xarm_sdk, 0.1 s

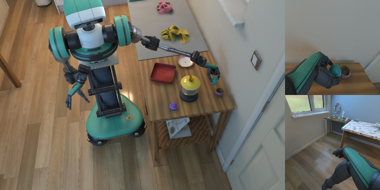R 384 -160 242, 54 10 -84, 18 -98 0, 96, tips 15 -12 123, 21 106 124, 4 106 125, -13 107 122, -28 104 102. L 303 790 97, 66 6 -75, 10 -99 1, 26, tips 20 -18 125, 15 -73 126, 6 -45 62, -10 -43 56, -22 -42 51. Base. Camera 1334 95 1448, -60 9 -79, 22 97 -6
right.set_servo_cartesian([383.7, -159.8, 242.1, 179.9, -33.2, 10.2])
right.set_gripper_position(850)
right.move_thumb(14.9, -12.0, 123.1)
right.move_index(21.1, 105.6, 124.2)
right.move_middle(3.9, 106.3, 125.3)
right.move_ring(-12.6, 106.7, 121.6)
right.move_little(-28.1, 104.4, 102.2)
left.set_servo_cartesian([303.0, 789.6, 97.3, 179.5, -41.2, 6.4])
left.set_gripper_position(230)
left.move_thumb(20.2, -18.1, 124.6)
left.move_index(14.6, -73.4, 125.6)
left.move_middle(6.3, -44.9, 62.3)
left.move_ring(-9.8, -43.3, 56.0)
left.move_little(-21.8, -42.1, 50.8)
base.move(0.0, 0.0, 0.0)

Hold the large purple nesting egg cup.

right.set_servo_cartesian([383.8, -159.9, 241.9, 180.0, -33.1, 10.2])
left.set_servo_cartesian([346.4, 803.1, 100.8, 179.5, -41.2, 8.9])
left.set_gripper_position(94)
left.move_thumb(20.3, -30.7, 122.5)
left.move_index(15.6, -62.4, 123.6)
left.move_middle(6.3, -44.9, 62.2)
left.move_ring(-10.0, -42.6, 55.8)
left.move_little(-21.5, -42.1, 50.7)
base.move(-0.2, 0.1, 0.0)
